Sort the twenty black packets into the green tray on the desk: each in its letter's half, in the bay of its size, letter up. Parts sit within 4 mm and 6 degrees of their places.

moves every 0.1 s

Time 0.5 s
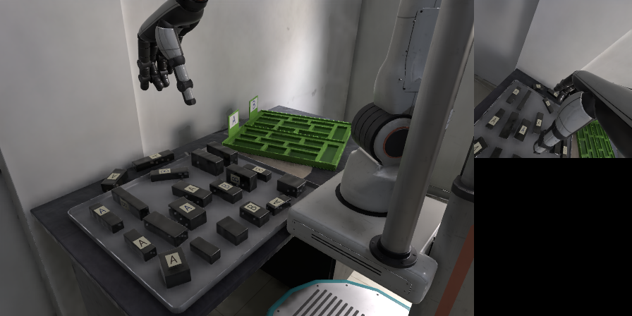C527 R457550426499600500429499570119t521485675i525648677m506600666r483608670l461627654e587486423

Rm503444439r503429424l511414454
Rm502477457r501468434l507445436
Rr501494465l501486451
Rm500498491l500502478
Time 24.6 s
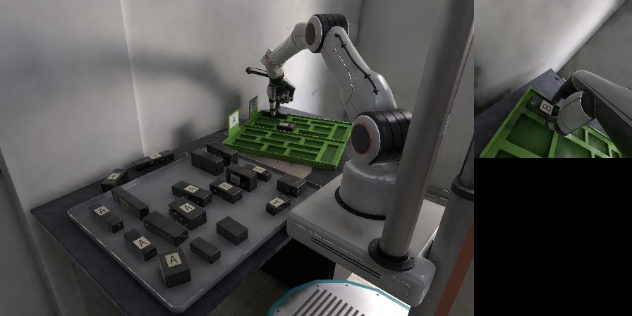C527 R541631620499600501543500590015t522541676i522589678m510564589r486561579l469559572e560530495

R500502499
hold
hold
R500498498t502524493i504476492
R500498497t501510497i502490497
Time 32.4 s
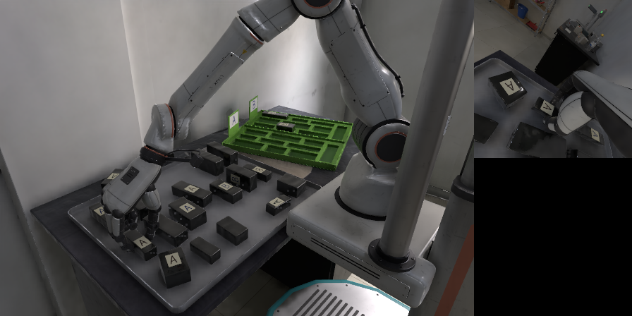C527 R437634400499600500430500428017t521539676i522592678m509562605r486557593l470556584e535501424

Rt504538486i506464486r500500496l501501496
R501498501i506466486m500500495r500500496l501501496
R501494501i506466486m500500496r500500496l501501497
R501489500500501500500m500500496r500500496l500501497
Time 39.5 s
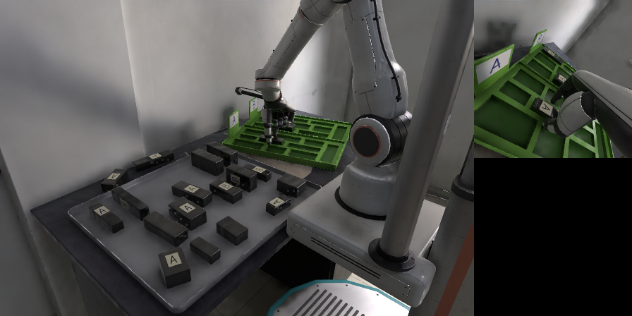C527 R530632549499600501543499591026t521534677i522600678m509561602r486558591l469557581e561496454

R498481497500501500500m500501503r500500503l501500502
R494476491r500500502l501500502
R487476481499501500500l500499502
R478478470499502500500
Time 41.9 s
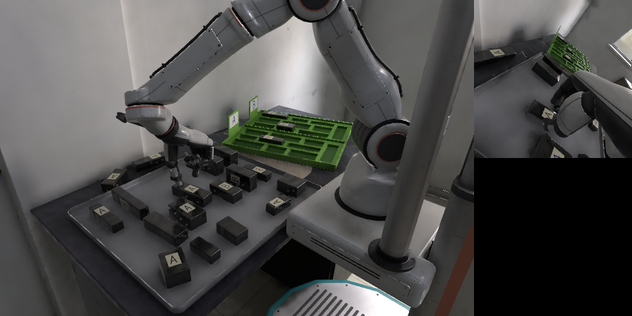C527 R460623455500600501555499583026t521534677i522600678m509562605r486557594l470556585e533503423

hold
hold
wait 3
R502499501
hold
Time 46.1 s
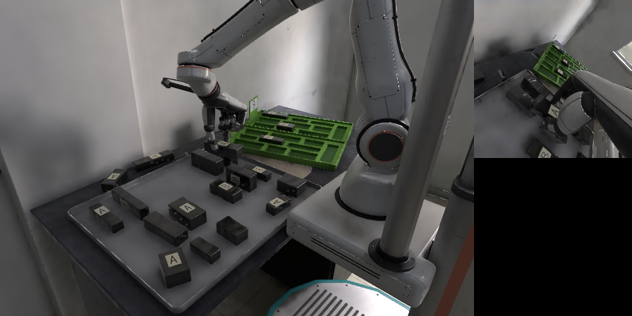C527 R483609484500600499550501586023t521536676i521596678m509564589r486560580l469559572e558492430

R541487551501498499500t502526493i504473492
R542490551t503529492i505471491
R542496551502499499500t503530491i505470490
R542504551502498499500
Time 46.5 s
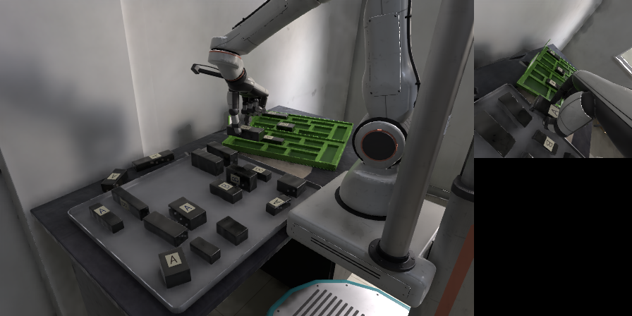C527 R503605509501600498548501588023t521536676i522596678m509564589r485561580l469559572e567490431

R541510551501498498500
R541514551
R540515551502499499500
R541515551
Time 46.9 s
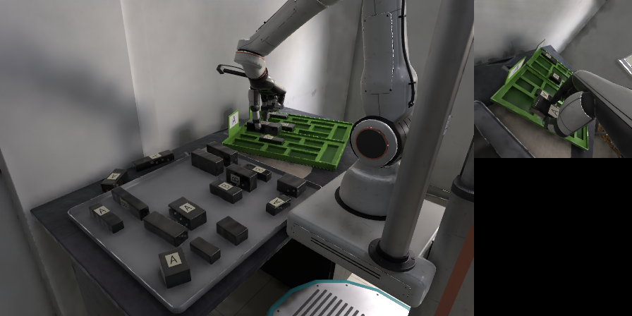C527 R520610532502600497545502589023t521536676i521596678m509564589r485561580l469559572e568491437

R541515550502498499500
R539516549
R536517546503499499500
R530520537503499499500
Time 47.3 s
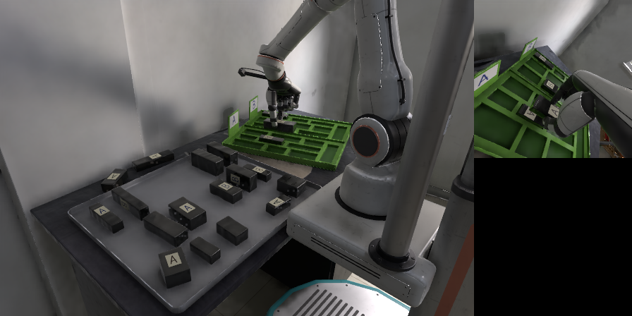C527 R537617553503600497543501590023t521536676i521596678m509564589r485561580l469559572e567493448

R519523524502499499500
R509522513502499499500
R503516505
R500509500
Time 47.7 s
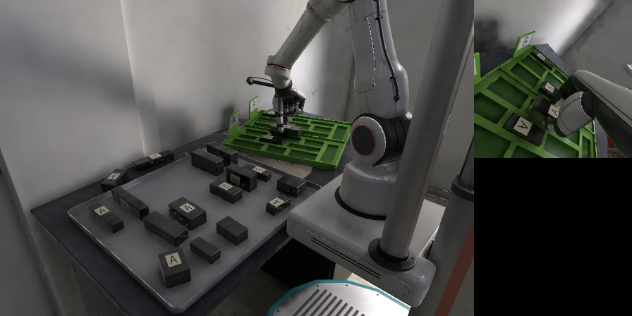C527 R543626560504600498542500591023t521536676i521596678m509564589r485561580l469559572e565497456

R499504499
hold
hold
hold
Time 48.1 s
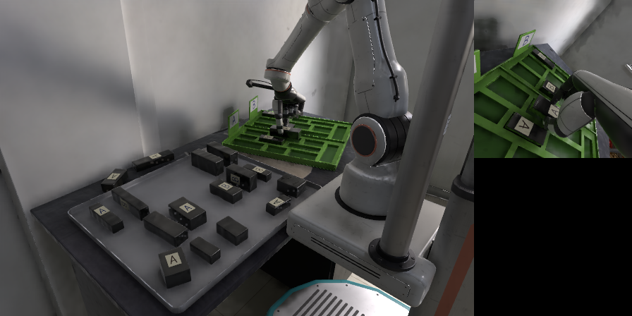C527 R542627560504600499542499591023t521536676i521596678m509564589r485561580l469559572e565497457

hold
hold
hold
R500499499
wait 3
R501499499
R501500499500500502500
R502502499
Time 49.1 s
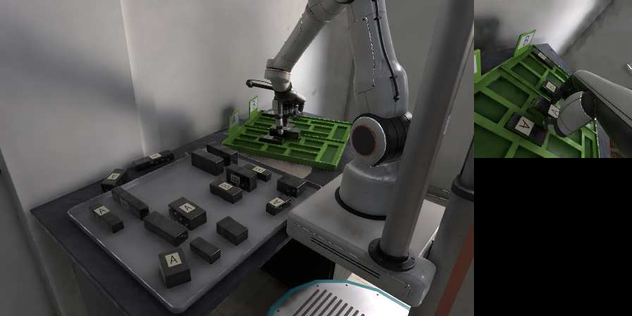C527 R542628560503600499542500591023t521536676i521596678m509564589r485561580l469559572e565497457

R502504499
R501505499
R500505499
R500503499
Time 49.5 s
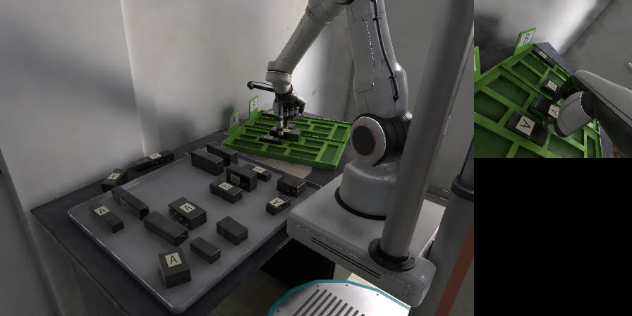C527 R543630560502600499542500591023t521536676i521596678m509564589r485561580l469559572e565497458

hold
hold
R501499500t501522495i503478494
Rt500506499i501493499
R501499500t500499500i500501500
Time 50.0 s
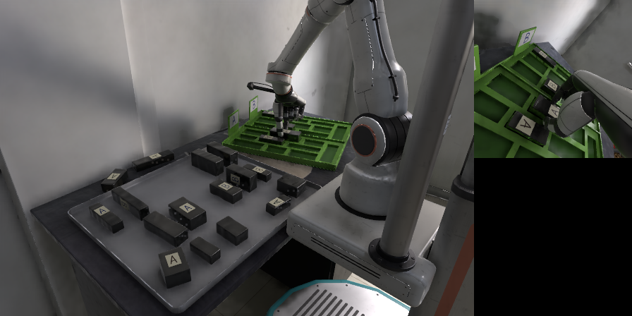C527 R543630560502600499542500591024t521535677i521596678m509564589r485561580l469559572e565498458

R501499500t500499500i500502500
R501496500t500499500i500502500
R501492499t500498500i500502500
R500486497500501500500t500497500i500503500
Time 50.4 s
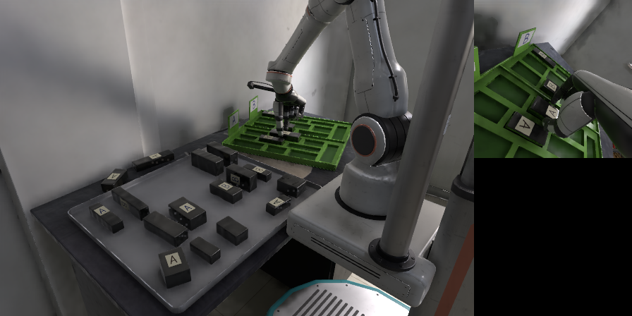C527 R543629560502600499542500591027t521534677i521599678m509564589r485561580l469559572e565497457

R498482494500502500500m500499504r500499502l500499502
R494479486500503500500m500499508r500500505l501496504
R490479476500505500500m500499508r500498505l500499506
R484483463500506500500m500500509r501495506l501499504
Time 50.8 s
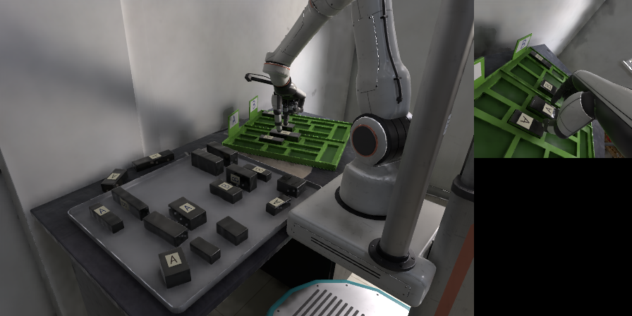C527 R540621554502600499546500589030t521531677i521602678m509563596r485560584l469556576e567494450

R479488453499506500500m500500504r501497506l501499508
R476492445499506500500m500500503r500498505
R474494441499506500500m500500503
R473495438499506501500r500500503
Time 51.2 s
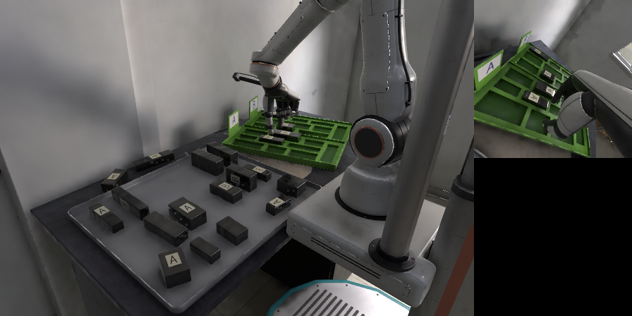C527 R530617532502600501554498584030t521531677i521602678m509562601r486556591l470555584e568491438

R472495437498507501500m500500503
R473495439497507500500m500500503r500501502
R472495439497506500500r500501502
R473496439498506501500
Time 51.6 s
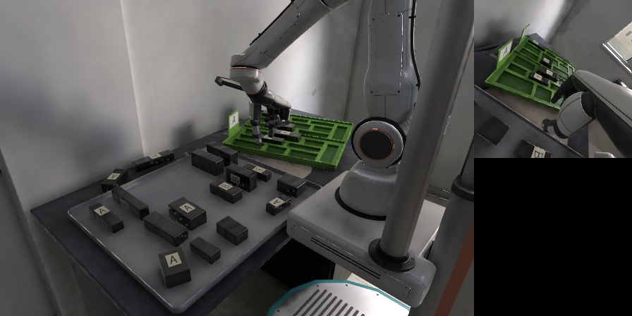C527 R518614505501600501563498578030t521531677i521602678m509562605r486557593l470555584e570489429

R473496439498506501500
R473496439497506500500
R473497439497506500500
R472499439497506501500
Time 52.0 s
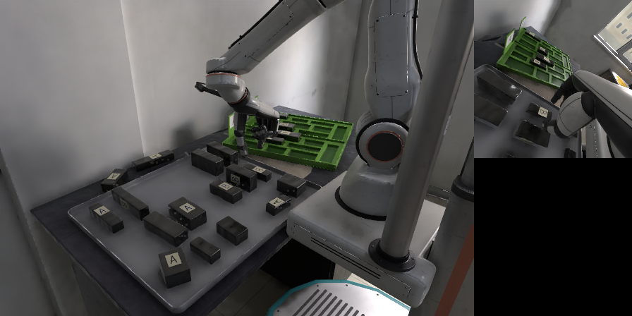C527 R506612479501600502570498572030t521531677i521602678m509562605r486557594l470555584e567489426

R472500439497507501500
R472501439497507501500
R472503438498506501500
R472505438498506501500
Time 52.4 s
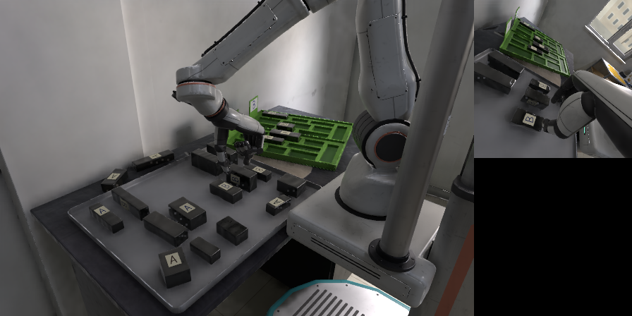C527 R494613453500600502576499565030t521531677i521602678m509562605r486557594l470555584e557491423

R472506439498507501500
R473506440497507501500
R472505438497506501500
R472505438498506501500
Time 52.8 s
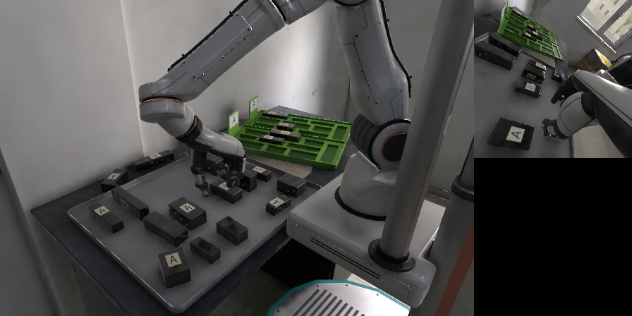C527 R482615426500600501582499557030t521531677i521602678m509562605r486557594l470555584e544496416

R472505438498506501500
R473505441498506501500
R473506441498506501500
R475508445498506501500
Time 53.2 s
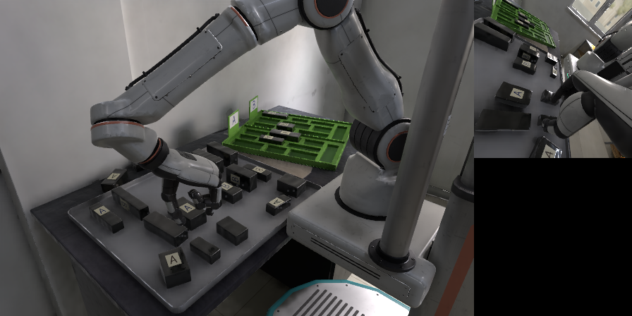C527 R470617400500600502587499549030t521531677i521602678m509562605r486557594l470555584e531506406

R478509450498506501500
R483509460498505502500
R488509472498503502500
R493507484498502501500
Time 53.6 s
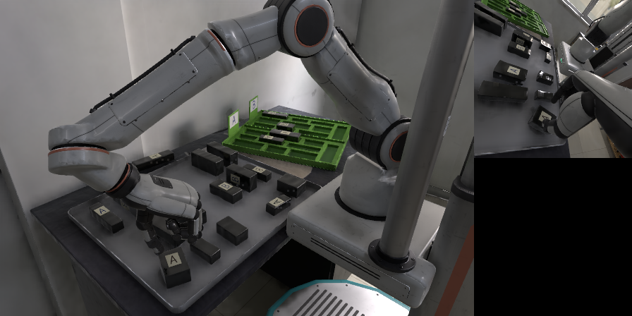C527 R463621382500600501591499542030t521531677i521602678m509562605r486557594l470555584e522515398

R497506492499502501500
hold
hold
R500499501
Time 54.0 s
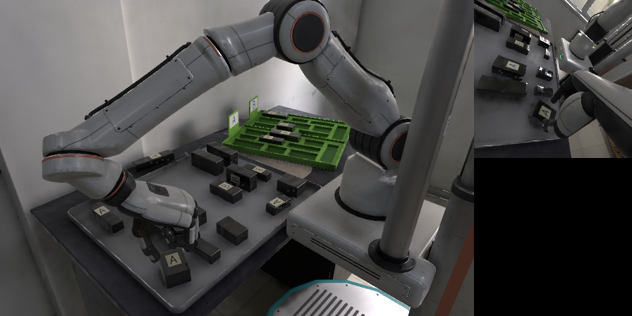C527 R462623380499600501591500541030t521531677i521602678m509562605r486557594l470555584e521516397

hold
hold
hold
R501500501
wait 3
R502501501t500495500i500505500
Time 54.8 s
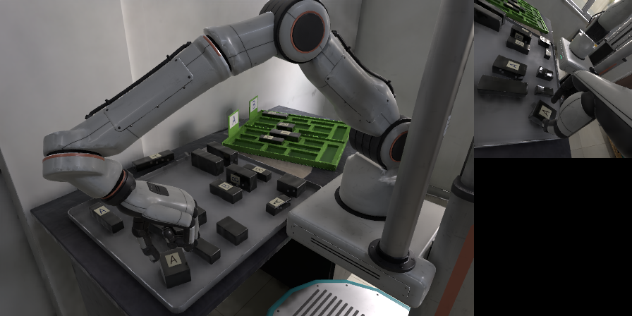C527 R461623380499600501591501541030t521531677i521602678m509562605r486557594l470555584e521516398

R502504501499499500500t500490500i500509500
R501509501t500491500
R501513501i500505500
R501515501
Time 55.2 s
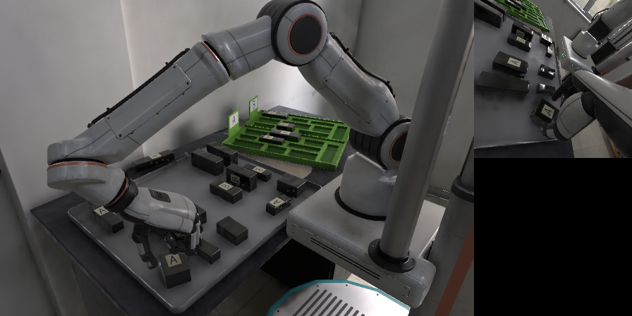C527 R462628380499600500591501541044t521521677i521611678m509562605r486557594l470555584e520517397

R500514500
R501508500
hold
hold
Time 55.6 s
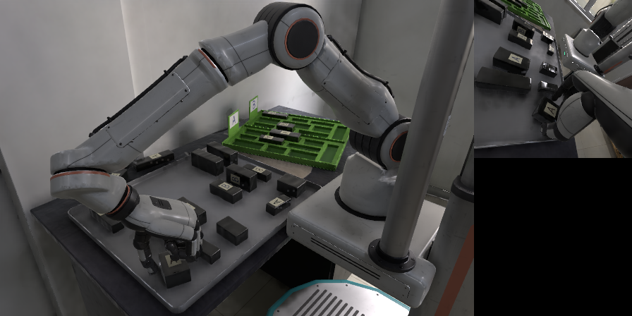C527 R462631380499600500591501541045t521521677i521611678m509562605r486557594l470555584e519519397

hold
Rt500505500i500497500
Rt500511500i500491500
Rt500503500i500498500
